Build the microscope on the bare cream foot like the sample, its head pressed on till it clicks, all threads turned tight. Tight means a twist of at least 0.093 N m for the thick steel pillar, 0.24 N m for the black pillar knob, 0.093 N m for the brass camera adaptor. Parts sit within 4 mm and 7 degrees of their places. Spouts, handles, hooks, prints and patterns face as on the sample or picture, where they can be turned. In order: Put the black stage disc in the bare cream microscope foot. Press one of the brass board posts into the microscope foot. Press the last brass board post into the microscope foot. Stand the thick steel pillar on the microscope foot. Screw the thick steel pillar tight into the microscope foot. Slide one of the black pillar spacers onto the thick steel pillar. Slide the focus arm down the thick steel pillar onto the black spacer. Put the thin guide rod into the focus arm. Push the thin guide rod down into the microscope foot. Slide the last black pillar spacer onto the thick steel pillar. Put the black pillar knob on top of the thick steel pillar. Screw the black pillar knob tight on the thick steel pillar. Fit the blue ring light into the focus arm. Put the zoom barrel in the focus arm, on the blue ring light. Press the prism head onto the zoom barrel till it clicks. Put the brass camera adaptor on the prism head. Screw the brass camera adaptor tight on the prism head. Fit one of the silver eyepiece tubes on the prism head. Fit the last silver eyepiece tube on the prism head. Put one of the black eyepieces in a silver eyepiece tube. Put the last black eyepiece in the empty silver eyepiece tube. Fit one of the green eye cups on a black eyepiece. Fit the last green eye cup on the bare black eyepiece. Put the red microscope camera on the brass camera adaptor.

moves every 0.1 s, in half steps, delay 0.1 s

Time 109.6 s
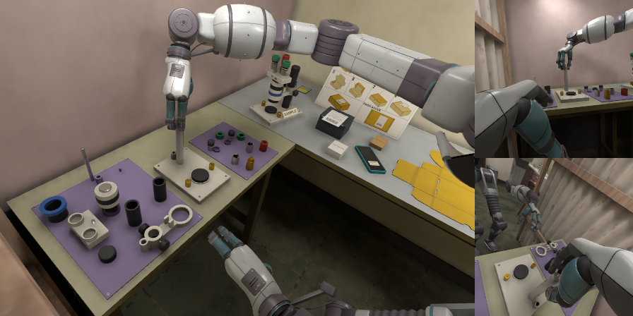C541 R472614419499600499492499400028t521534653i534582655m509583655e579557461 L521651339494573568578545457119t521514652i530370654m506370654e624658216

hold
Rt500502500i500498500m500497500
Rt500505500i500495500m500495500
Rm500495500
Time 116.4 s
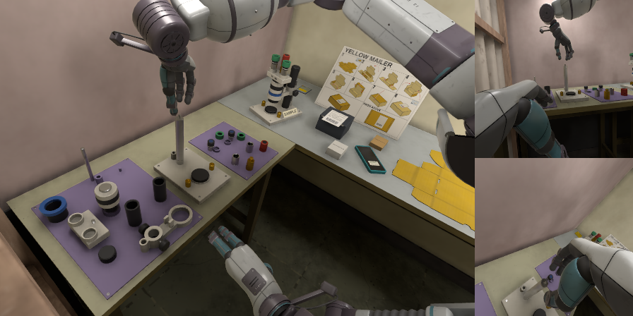C541 R471598414505600499516501599050t521523653i534594654m509594654e559515443 L521651339494573568578545457119t521514652i530370654m506370654e624658216

R482504455499460492500e485488482
R485508457501460491500
R485512458501462491500
R486514460502462493500
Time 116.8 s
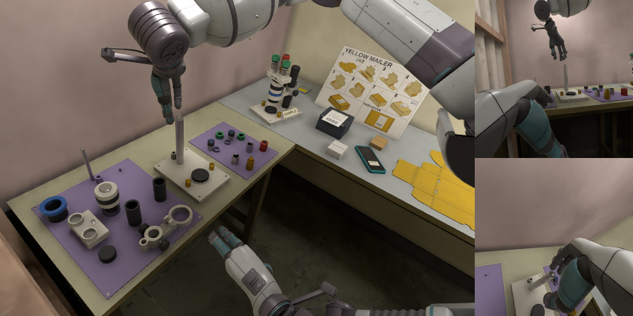C541 R468599405512599501488500599052t521522653i534594654m509595654e556513439 L521651339494573568578545457119t521514652i530370654m506370654e624658216

R486514460502462493500
R488512460502460493500e489494487
R487512458502460493500
R487510458504462492500
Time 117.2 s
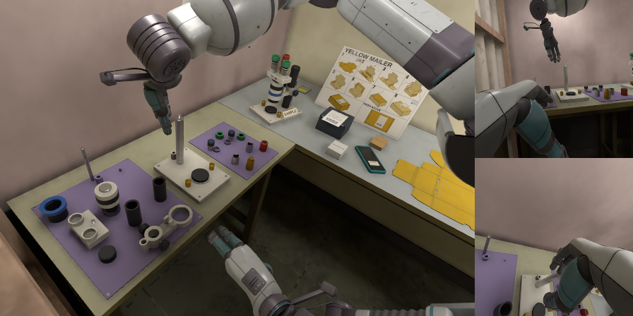C541 R464602397516598507460501592052t521522653i534594654m509595654e553513437 L521651339494573568578545457119t521514652i530370654m506370654e624658216

R488512460504462492500
R487512462504460494500
R489512462504460494500e488496485
R489512462506462494500e488496485
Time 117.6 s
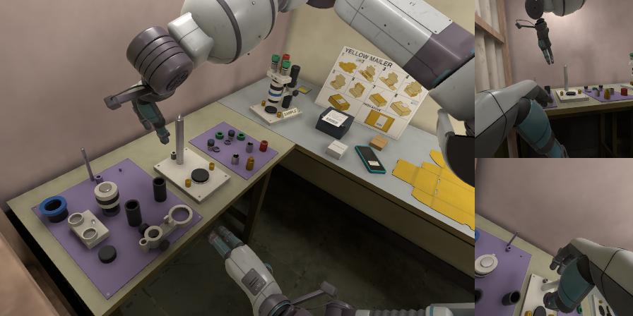C541 R462604389519597515436501576052t521522653i534595654m509595654e550513434 L521651339494573568578545457119t521514652i530370654m506370654e624658216

R488512460507462495500e489498487
R488514460505462496500e490500489
R489516462505462496500e490500489
R491516463507460495500e490502489
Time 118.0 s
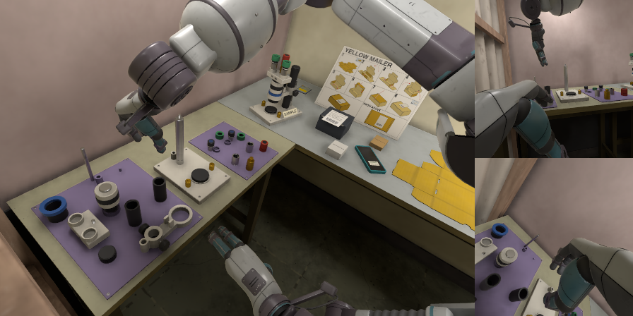C541 R459608380517595526415501553052t521522653i534595654m509595654e547512431 L521651339494573568578545457119t521514652i530370654m506370654e624658216

R491518463508460497500e490504489
R491518461508462497500e490504491
R491520463508462497500e490504491
R491522463508460497500e494502494
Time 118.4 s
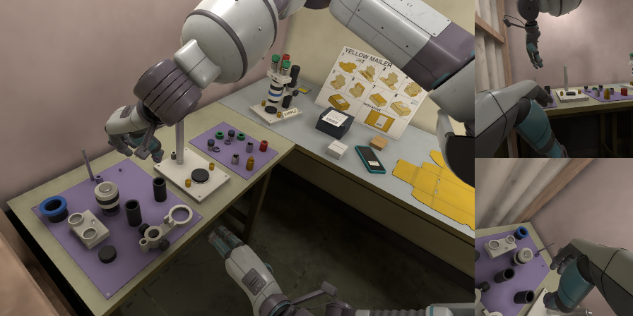C541 R456611374512593535405501530052t521522653i534595654m509595654e545513428 L521651339494573568578545457119t521514652i530370654m506370654e624658216

R492526465508460499500e494504494
R492526465506462500500
R493528467506462500500
R494532470509462501500
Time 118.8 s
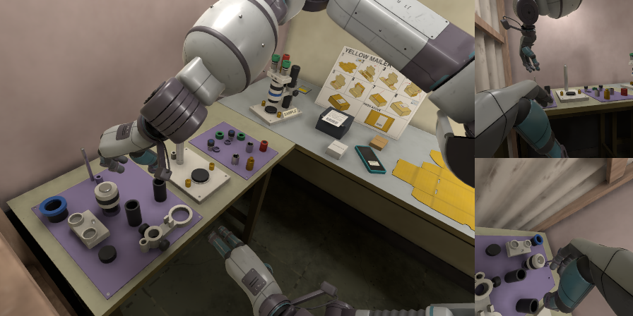C541 R454616367502591542400501502052t521522653i534595654m509595654e543515427 L521651339494573568578545457119t521514652i530370654m506370654e624658216

R496538472509460501500e493514498
R497540473507460502500e496512501
R496542478507462502500
R497546484505468502500
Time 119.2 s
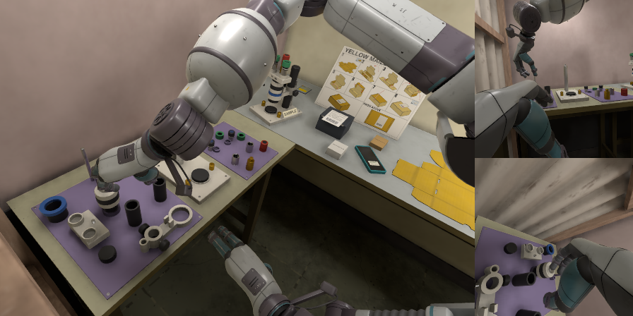C541 R452624361489588546404501474052t521522653i534595654m509595654e542518426 L521651338494573568578545457119t521514652i530370654m506370654e624658216

R498546488503478503500
R498540494503488501500
R499528496e492516496
R500514500e497504499
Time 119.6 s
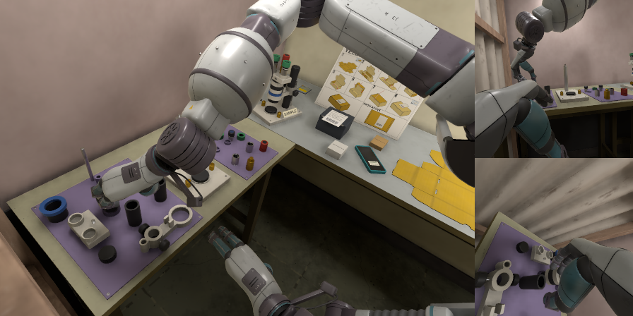C541 R452633360483587547407501463052t521522653i534595654m509595654e540523427 L521651339494573568578545457119t521514652i530370654m506370654e624658216

hold
hold
hold
R500510500
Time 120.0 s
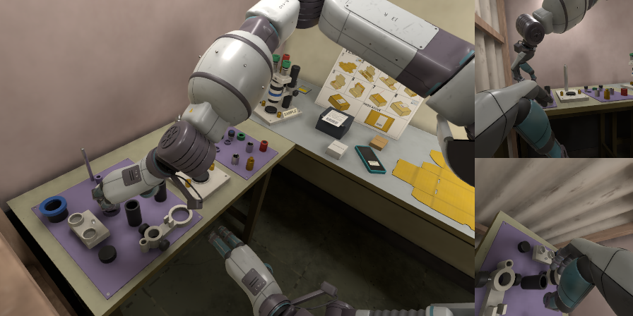C541 R452633360483587547407501463052t521522653i534595654m509595654e540523427 L521651339494573568578545457119t521514652i530370654m506370654e624658216

R499522498
R499534498
R500540500e490528497
R502540499e493524498
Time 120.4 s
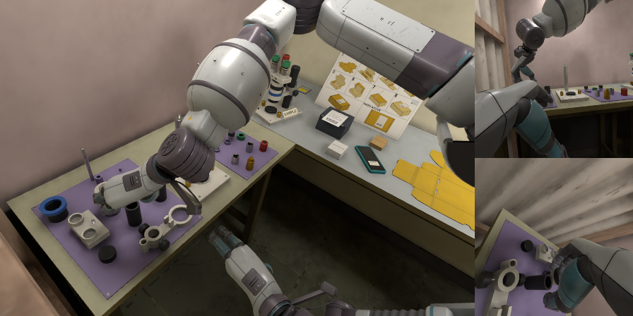C541 R452639359483587547407501463052t521522653i534595654m509595654e538528426 L521651339494573568578545457119t521514652i530370654m506370654e624658216

R502534499501500502500e492524496
R500522500e494514496
R500514500e498510501
Re501502502
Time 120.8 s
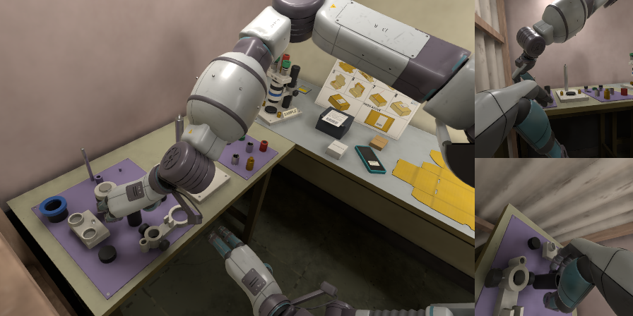C541 R452644359482587547407501463052t521522653i534595654m509595654e537531426 L521651339494573568578545457119t521514652i530370654m506370654e624658216

hold
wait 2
Rt500502500i500499500m500499500
Rt500506500i500496500m500496500
Rt500505500
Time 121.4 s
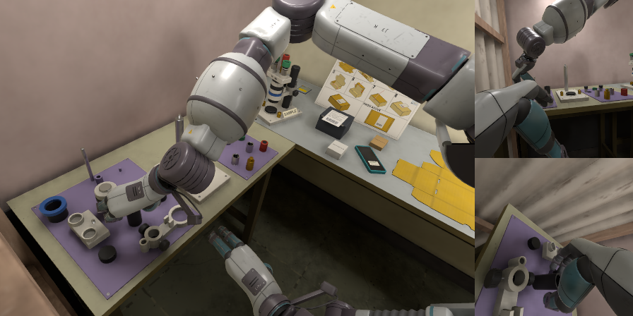C541 R452644359482587547407501463051t521522653i534594654m509594654e537532426 L521651339494573568578545457119t521514652i530370654m506370654e624658216

Rt500504500i500496500m500496500
Rt500503500i500496500m500496500
Rt500503500m500496500
Rt500503500i500496500m500496500
